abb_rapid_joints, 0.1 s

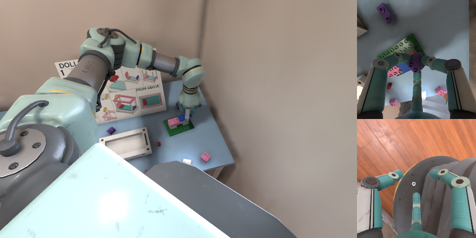R joints -9 14 -50 30 -142 49 94, -93 -237 426, -54 12 -84, 23 97 -1, 60, tips 0 -38 147, 33 19 147, -33 19 147. L joints 80 43 -108 90 -120 79 -8, 505 273 847, -2 1 -100, 82 -57 -2, 29, tips 0 20 145, 22 -10 146, -22 -10 146. Torso joints 434. Base. Head 34 54. Camera 85 42 1460, 49 33 -81, 56 -83 0
T_ROB_R: MoveAbsJ [-8.9,14.2,-49.8,29.6,-141.9,49.0,94.1], vmax, fine, tool0;
T_ROB_R: g_MoveTo 59.9;
T_ROB_R: Set_thumb [0.0,-37.6,146.8];
T_ROB_R: Set_index [33.0,19.0,146.8];
T_ROB_R: Set_middle [-33.0,19.0,146.8];
T_ROB_L: MoveAbsJ [80.4,42.9,-107.7,90.1,-119.6,79.1,-7.8], vmax, fine, tool0;
T_ROB_L: g_MoveTo 29.2;
T_ROB_L: Set_thumb [0.0,19.5,144.8];
T_ROB_L: Set_index [21.9,-10.4,146.0];
T_ROB_L: Set_middle [-21.7,-10.2,145.8];
Set_torso [434.1];
Set_base [0.0,0.0,0.0];
Set_head [34.0,53.8];

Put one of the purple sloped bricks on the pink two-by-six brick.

T_ROB_R: g_MoveTo 60.2;
T_ROB_R: Set_thumb [0.0,-38.1,146.7];
T_ROB_R: Set_index [33.1,18.6,146.9];
T_ROB_R: Set_middle [-33.1,18.6,146.9];
T_ROB_L: MoveAbsJ [80.1,42.8,-107.7,89.8,-119.7,78.8,-7.7], vmax, fine, tool0;
T_ROB_L: g_MoveTo 14.4;
T_ROB_L: Set_thumb [0.0,19.4,144.7];
T_ROB_L: Set_index [16.0,-9.4,143.9];
T_ROB_L: Set_middle [-15.8,-9.2,143.8];
Set_base [-0.1,0.0,0.0];
